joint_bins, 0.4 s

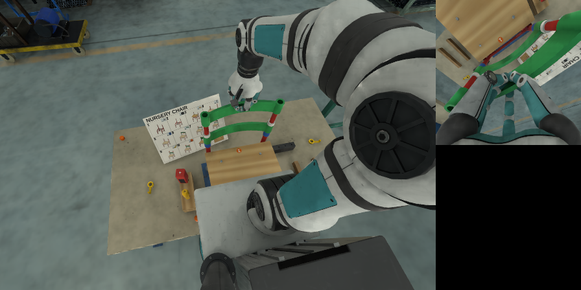R joints 0 -9 129 1 62 -2, 409 2 512, -2 1 -100, 100 1 -2, 17, tips 0 -8 146, 8 -2 149, 10 18 146, -10 18 146, -8 -2 147. Torso joints 806. Base. Head -12 62. Camera 4 173 1033, 46 -10 -88, -21 -98 0

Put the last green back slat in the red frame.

128 129 129 128 127 128 3 128 128 128 128 128 128 128 128 128 128 128 128 128 128 128 128 128 128 128 128 128
